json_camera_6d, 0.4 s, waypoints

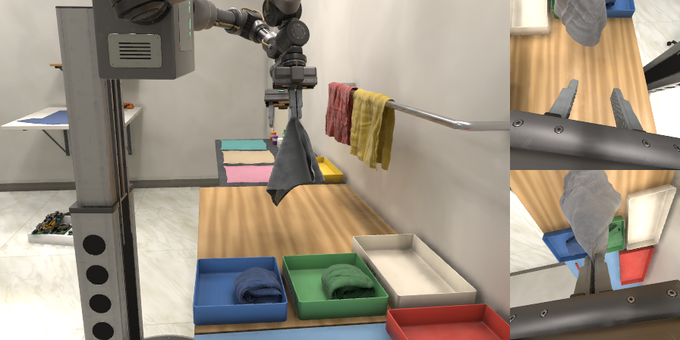R 108 -146 1115, 4 99 -11, 99 -3 11, 3. L 83 -153 1386, -7 92 -39, -98 0 18, 50. Base. Camera 537, 1 -96 -28
{"right": {"position": [0.108, -0.146, 1.115], "rotation": [-0.109, 0.113, 0.988, 0.993, -0.031, 0.114], "gripper": 0.003}, "left": {"position": [0.083, -0.153, 1.386], "rotation": [-0.167, -0.396, -0.903, -0.983, 0.001, 0.182], "gripper": 0.050}, "base": [0.000, 0.000, 0.000]}

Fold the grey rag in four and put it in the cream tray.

{"right": {"position": [0.109, -0.147, 1.113], "rotation": [-0.104, 0.231, 0.967, 0.993, -0.033, 0.114], "gripper": 0.000}, "left": {"position": [0.080, -0.135, 1.397], "rotation": [0.052, -0.518, -0.854, -0.997, 0.023, -0.074], "gripper": 0.050}, "base": [0.000, 0.000, 0.000]}
